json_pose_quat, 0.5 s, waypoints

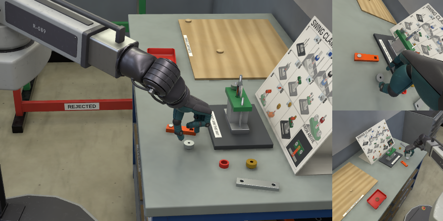R 586 -195 911, 0 -1 -100, 72 70 0, 21, tips 15 20 122, 15 75 123, 6 37 87, -9 31 78, -18 32 70. Camera 589 -1377 1661, -5 86 -50, 100 7 3
{"arm": {"position": [0.586, -0.195, 0.911], "rotation": [0.003, 0.389, 0.921, -0.002], "gripper": 0.021, "thumb": [0.015, 0.020, 0.122], "index": [0.015, 0.075, 0.123], "middle": [0.006, 0.037, 0.087], "ring": [-0.009, 0.031, 0.078], "little": [-0.018, 0.032, 0.070]}}

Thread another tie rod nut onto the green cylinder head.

{"arm": {"position": [0.588, -0.192, 0.877], "gripper": 0.020, "ring": [-0.010, 0.032, 0.078], "little": [-0.018, 0.033, 0.071]}}
